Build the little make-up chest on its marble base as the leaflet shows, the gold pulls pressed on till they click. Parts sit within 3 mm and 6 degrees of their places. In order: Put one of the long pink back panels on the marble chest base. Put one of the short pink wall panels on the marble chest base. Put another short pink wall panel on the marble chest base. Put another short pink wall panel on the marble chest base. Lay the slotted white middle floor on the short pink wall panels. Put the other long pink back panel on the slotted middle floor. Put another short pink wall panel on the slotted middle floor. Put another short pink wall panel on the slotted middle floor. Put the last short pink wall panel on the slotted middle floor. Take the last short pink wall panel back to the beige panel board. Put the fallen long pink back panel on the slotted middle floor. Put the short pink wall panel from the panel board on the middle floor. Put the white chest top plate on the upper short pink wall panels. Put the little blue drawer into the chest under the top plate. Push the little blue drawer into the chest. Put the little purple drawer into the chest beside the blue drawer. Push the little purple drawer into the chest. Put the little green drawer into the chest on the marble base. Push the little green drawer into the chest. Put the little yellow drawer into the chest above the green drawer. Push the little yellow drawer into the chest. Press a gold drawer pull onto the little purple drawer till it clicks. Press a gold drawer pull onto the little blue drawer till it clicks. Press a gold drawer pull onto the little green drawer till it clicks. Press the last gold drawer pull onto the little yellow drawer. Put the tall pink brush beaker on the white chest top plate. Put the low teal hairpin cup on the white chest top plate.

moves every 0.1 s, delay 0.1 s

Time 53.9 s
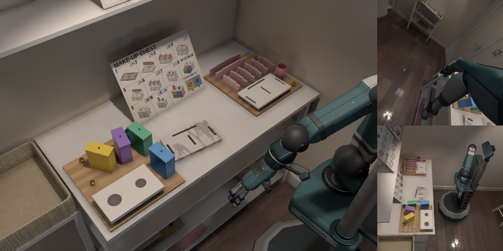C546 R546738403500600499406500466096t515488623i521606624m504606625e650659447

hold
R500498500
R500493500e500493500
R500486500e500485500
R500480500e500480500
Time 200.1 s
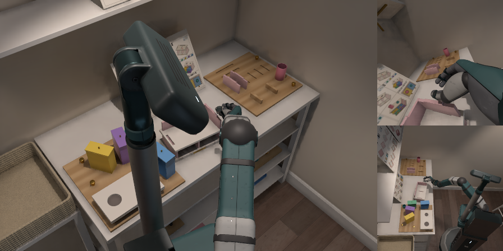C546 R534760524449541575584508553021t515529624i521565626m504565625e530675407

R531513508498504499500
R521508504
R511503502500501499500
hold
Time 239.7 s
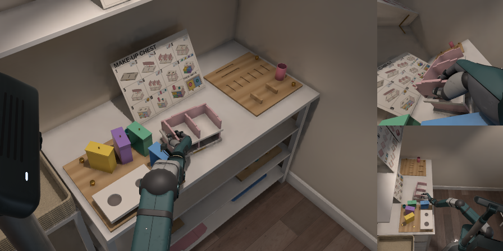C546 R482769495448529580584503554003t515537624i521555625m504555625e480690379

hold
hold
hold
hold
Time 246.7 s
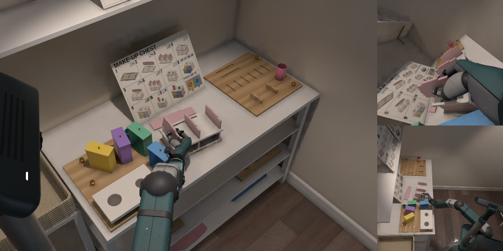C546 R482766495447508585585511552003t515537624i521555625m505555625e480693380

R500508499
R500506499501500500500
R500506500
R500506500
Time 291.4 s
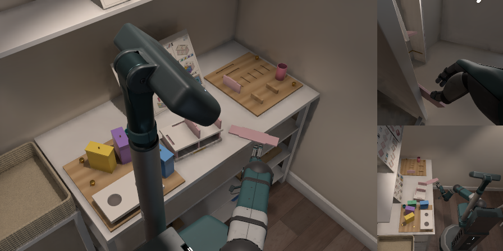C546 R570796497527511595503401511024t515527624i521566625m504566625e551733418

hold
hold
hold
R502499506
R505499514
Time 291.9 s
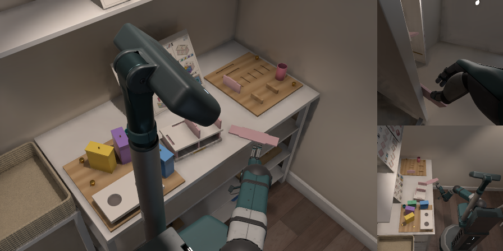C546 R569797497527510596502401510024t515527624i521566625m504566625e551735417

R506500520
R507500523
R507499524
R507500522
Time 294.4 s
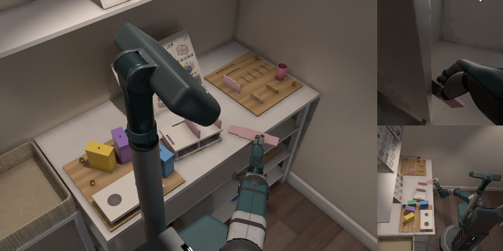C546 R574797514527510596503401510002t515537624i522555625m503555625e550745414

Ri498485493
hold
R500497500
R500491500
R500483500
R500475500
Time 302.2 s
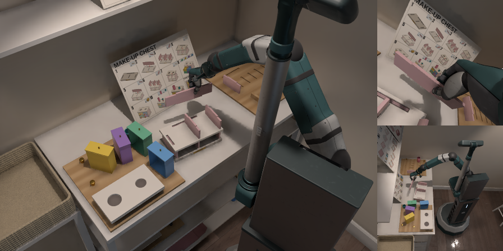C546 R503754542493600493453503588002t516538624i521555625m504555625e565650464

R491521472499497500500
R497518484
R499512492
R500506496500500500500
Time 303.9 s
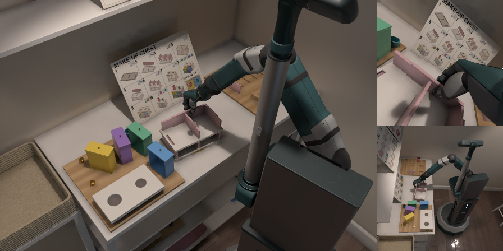C546 R499768526493599492447503584002t515537624i521555625m505555625e560651462

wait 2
Rt501511496i499492497m500496498
Rt500499500i500499500m500499500
Rt500498500i500502500m500502500
Rt500496500i500504500m500504500
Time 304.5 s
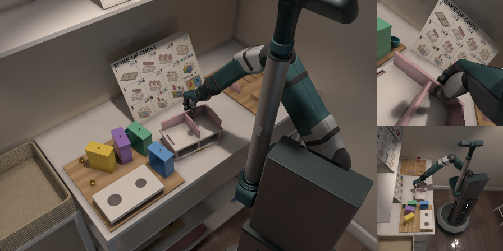C546 R499768526493599492447503584005t515535625i521555626m505555625e560651462

Rt500491500i500511500m500510500
Rt500490500i500512500m500511500
Rt500494500i500508500
hold
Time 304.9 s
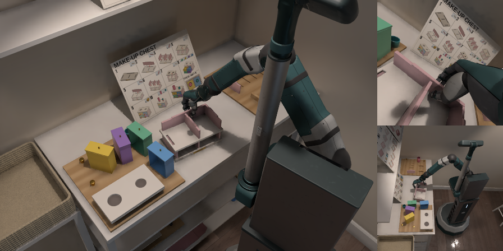C546 R499769526493599492447503584024t515527625i521566625m505566625e560651462

hold
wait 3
R500493500t500504500i500498500m500499500
R500484500t500509498i500495499m500497499
R500475500t500504499i500498499m500499499
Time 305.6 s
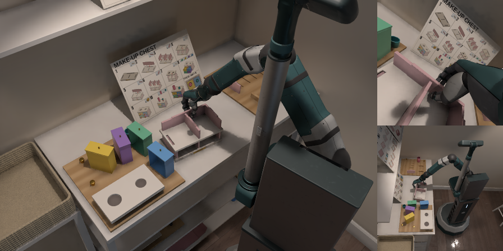C546 R499767526493599492447503584026t515527624i521567625m505568625e560651462

R501470502500501501500t500499500i500499500m499499500
R504476509499505502500i500501501
R509487518499510505500
R515496531499516508500
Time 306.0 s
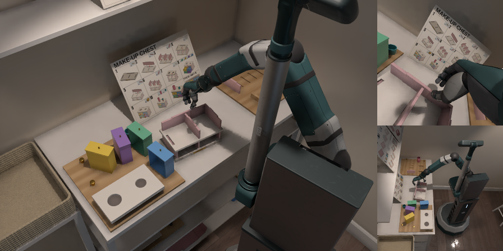C546 R500757528491599492449503586021t515530624i521565625m504566625e564646458

R521501540498521511500
R526503546498524513500
R530505549499525515500
R534507549499526516500
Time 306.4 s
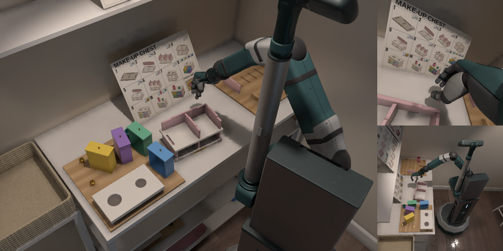C546 R507756544474596494477500597022t515529624i521565626m504566625e567649465

R537510548499525516500
R539514547500524516500
R541517546500524516500
R544519544501523516500
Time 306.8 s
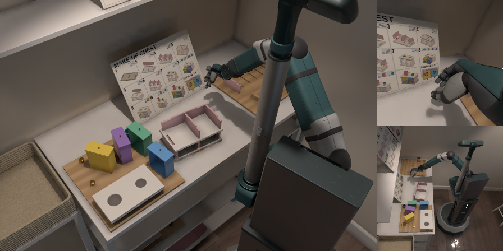C546 R521760566451587507515501599022t515529624i521565626m504566625e572656475

R545521542501522516500
R544522539502521516500
R542521535502519515500
R537518528502515512500
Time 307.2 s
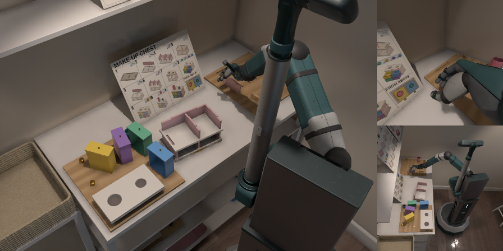C546 R538768585437573526546508589022t515529624i521565626m504566625e578667485

R530513521502512509500
R522509514501508506500
R514506508501505504500
hold
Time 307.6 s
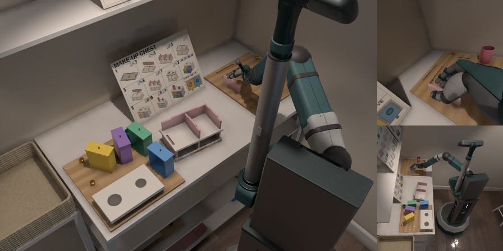C546 R550774595433563539559514579022t515529624i521565626m504566625e583675491

R503500501
hold
hold
R501500500
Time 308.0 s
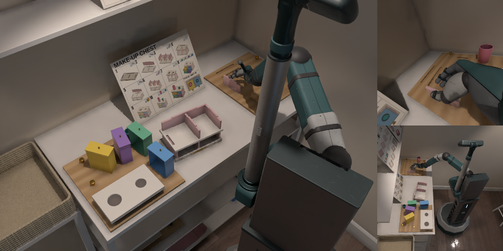C546 R552774596433561541561515578022t515529624i521565626m504566625e584676491

hold
hold
R501500500
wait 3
R500507500
R499515500
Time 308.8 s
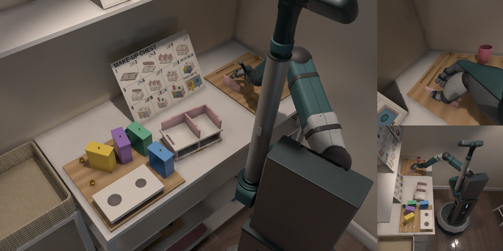C546 R552774596433562541561515578022t515529624i521565626m504566625e584676491

R499522500
R500525499
R501520500
R501513500
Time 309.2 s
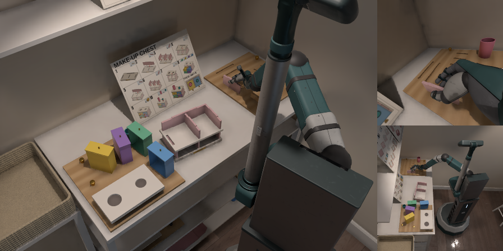C546 R552783596433562541561515578022t515529624i521565626m504566625e583683494

R501506500
hold
hold
Rt500504500i500494500m500495500
hold
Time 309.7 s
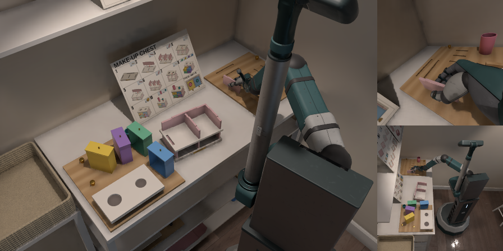C546 R552787596433561541561515578022t515529624i521565626m504566625e583686495

Rt500504500i500494500m500495500
Rt500504500i500494499m500495500
Ri500494499m500495500
Rt500504500i500494500m500495500
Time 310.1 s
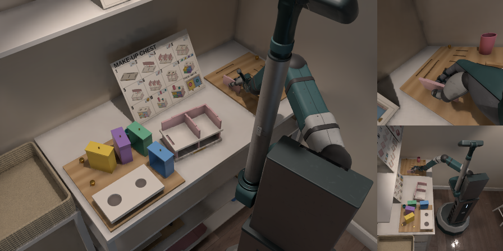C546 R552787596433561541561515578011t515533624i521558626m504560625e583686495

Rt500499500i500501500m500495500
Rt500501500i500499500m501499500
Rt500507498i499496498m501499499
Rt501514496i499491497m501497498
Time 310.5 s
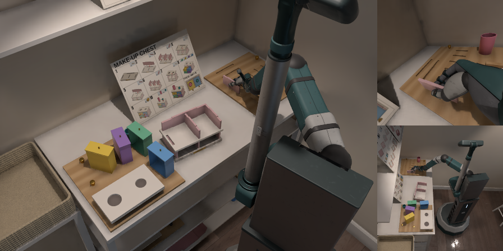C546 R552787596433561541561515578008t515533625i521556626m504556626e583686495

Rt501517494i499490496m500495497
hold
Ri499489496m500494498
hold
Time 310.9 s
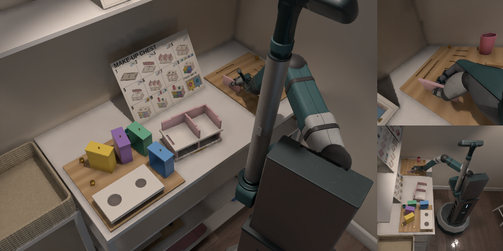C546 R552787596433561541561515578004t515536624i521555625m504556625e583686495

hold
R499500499
R499499499
R500494499
R500486500
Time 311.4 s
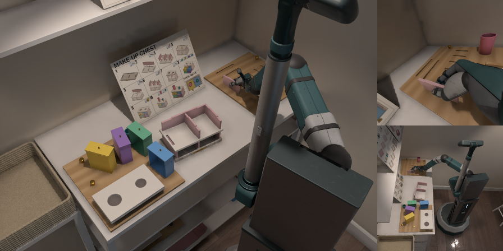C546 R552787596433561541561515578004t515536624i520554626m504555626e583686495

R500476500
R499469500
R498466500
R495465500500499500500
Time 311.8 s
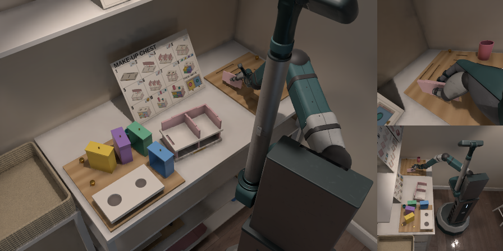C546 R552777596433561541561515578003t515537624i520555626m504555626e584679492

R484464499501496499500
R472463498502494498500
R464459497503492497500
R461457496504491497500
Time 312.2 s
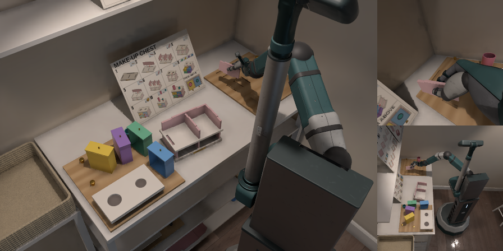C546 R545762596432562539557512581003t515537624i520555626m504555626e582669487

R465462495503493498500
R472470496502494498500
R481480497502496499500t502513496m500494497
R488487498502497499500
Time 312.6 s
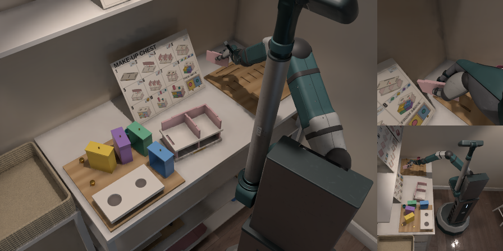C546 R531745594430563534548506587003t515537624i520555626m504555626e578662482

hold
R498498499
hold
hold
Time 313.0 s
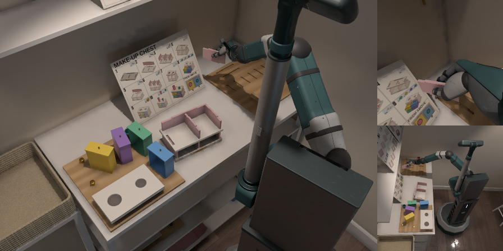C546 R528742593430563533546504589003t515537624i520555626m504555625e577661480

hold
B497500499
B492500497
B485500494
B479500491
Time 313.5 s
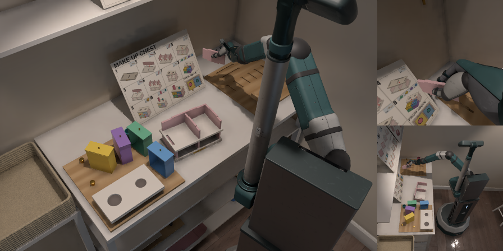C546 R527742592430563534547504588003t515537624i520555626m504555625e576661479

B474500489
B468500487
B463501485
B458501483
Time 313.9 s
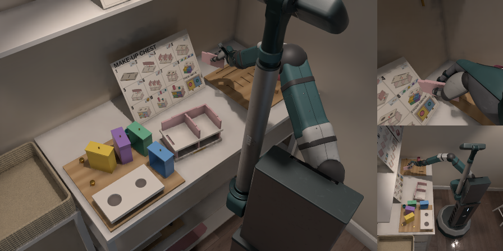C546 R526742584431563536550504587003t515537624i520555626m504555625e571661471

B453501483
B448501481
B444501479
R501499500 B441501477
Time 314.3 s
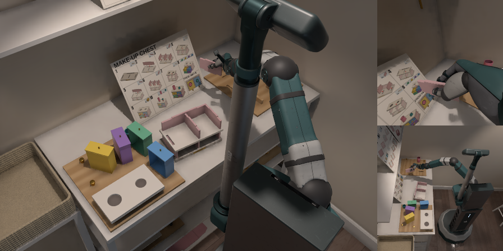C546 R523742571434563540555504584003t515537624i520555626m504555625e562661456

B437501476
B434502475
B432502473
B431502474
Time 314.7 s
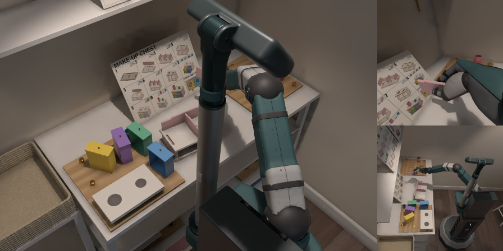C546 R518742555437563545561504579003t515537624i520555626m504555625e548661437

B429502474
B427502473
B427502473
B428502473
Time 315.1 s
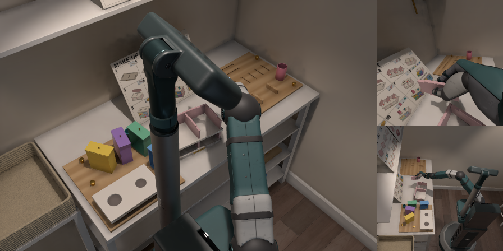C546 R510742536441563550568504574003t515537624i520555626m504555625e531661417

B428502473
B429502473
B432502474
B433502475
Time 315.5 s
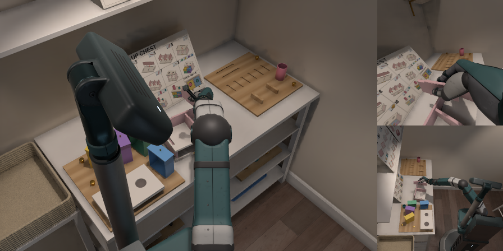C546 R501742519446563555574504568003t515537624i520555626m504555625e511661398

B436502476
Rt501513496m501494497 B440502477
B443501479
B447501481
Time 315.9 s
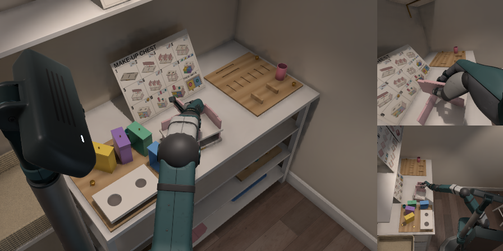C546 R492742504450563559579504562003t515537624i520555626m504555625e493661382

B450501481
R500500500 B455501483
B460501485
B466501487
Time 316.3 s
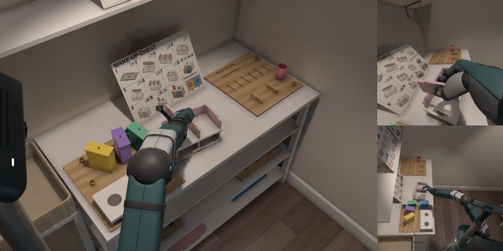C546 R484742493453563562582504557003t515537624i520554626m504555625e477661372

B471501490
B477500493
B483500495
B489500495
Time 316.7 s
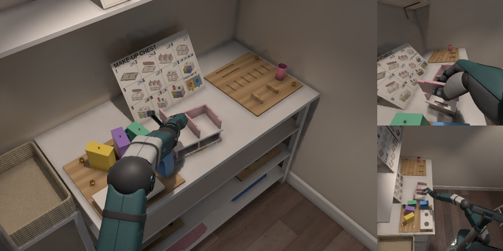C546 R478742488455563563583504555003t515537624i520554626m504555625e467661365

hold
hold
hold
hold
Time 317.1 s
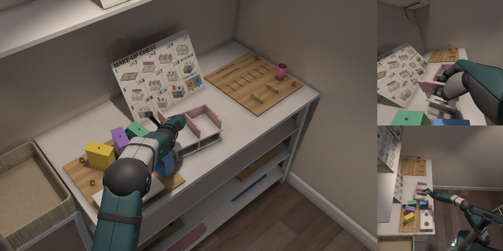C546 R478742487455563563584504554003t515537624i520554626m504555625e465661364

hold
hold
hold
hold
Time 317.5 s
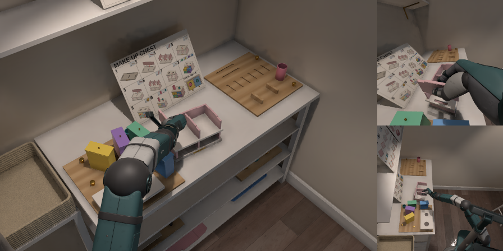C546 R478742487456563563584504554003t515537624i520554626m504555625e466661364

R502506502
R505515504
R508527508500501499500
R509535511
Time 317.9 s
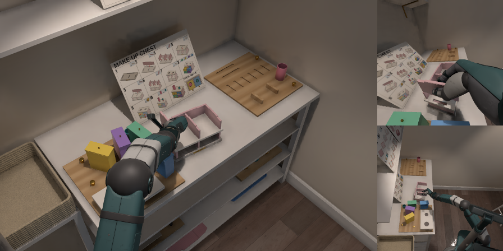C546 R480747488456563564584504554003t515537624i520554626m504555625e466663366

R506537511501501500500
R503531510
R500521506501500500500
R499513503
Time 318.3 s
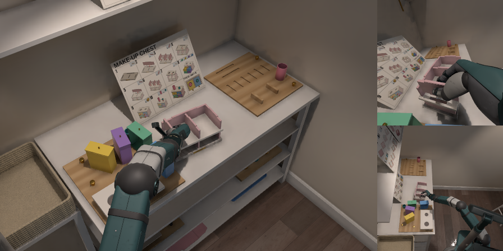C546 R482761493456563564584504554003t515537624i520554626m504555625e468676372

hold
R500501500
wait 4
R500499500
hold
hold
R498503502499499500500
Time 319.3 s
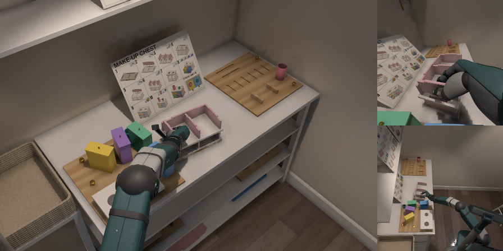C546 R481764494456563565584503554003t515537624i520554626m504555625e468679374

R497507504499499499500
R497508504499499499500
R498508503
R499506501
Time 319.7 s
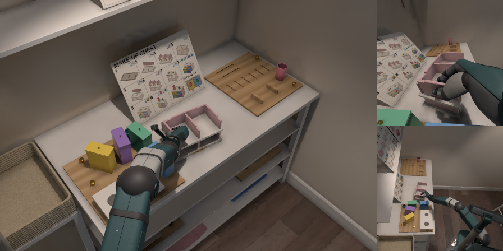C546 R480766495456564563584503555003t515537624i520554626m504555625e468682375

R500505500
R500505500
R501504500
R500503499
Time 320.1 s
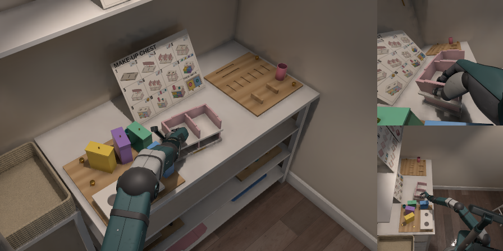C546 R480769496456564563584503555003t515537624i520554626m504555625e468684375

hold
R500500500
hold
Rt501509497i500492496m500496497
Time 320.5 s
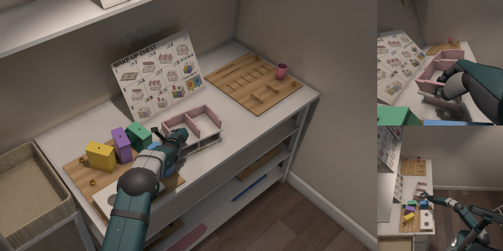C546 R480769496456564563584503555003t515536624i520554626m504555625e468684376

Rt500503499i500497499m500499499
Rt500499500i500501500m500501500
Rt500497500i500503500m500503500
Rt500495500i499505500m500505500
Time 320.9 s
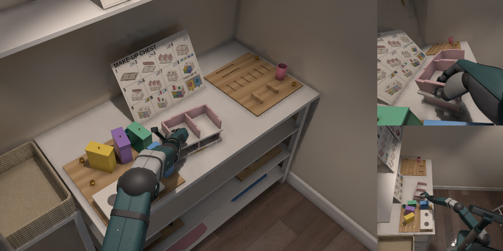C546 R480769496456564563584503555005t515535624i520555626m504556625e468684376

Rt500489500i500514500m500512500
Rt500493500i501511500m500510500
Ri501507500m500506500
Ri501501500
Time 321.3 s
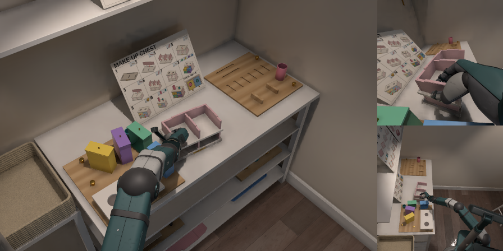C546 R480770496456564563584503555025t515527624i520567626m504566625e468684376

hold
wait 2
R500493500t500488500i500512500m500512500
R499484500t500485500i500515500m500515500
R499474499
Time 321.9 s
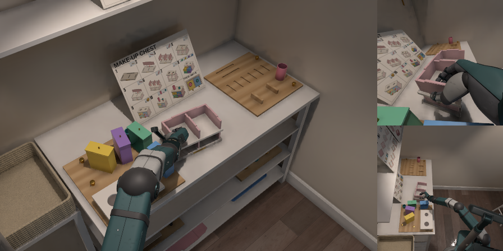C546 R480768496456564563584503555031t515524624i521570626m504570625e468684375

R498468497500500501500
R492472492499502504500
R484480485499503508500
R476484476498505512500
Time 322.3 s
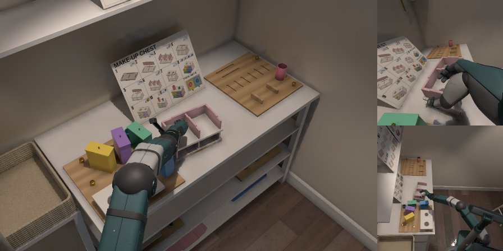C546 R478757494455563563584506554056t515511624i521582626m504582625e466674372

R469486469497506516500
R465489463497508518500
R465494461496508519500
R465498460495508518500
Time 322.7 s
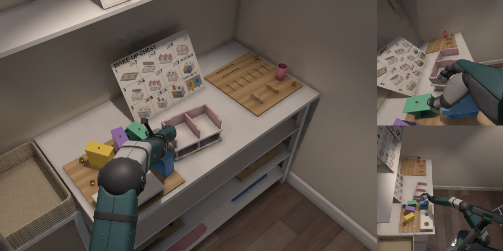C546 R466750481448554566585527545056t515511624i521582626m504582625e461660364

R466502459495509518500
R467504458495509518500
R469505457494509518500
R470508457494510517500
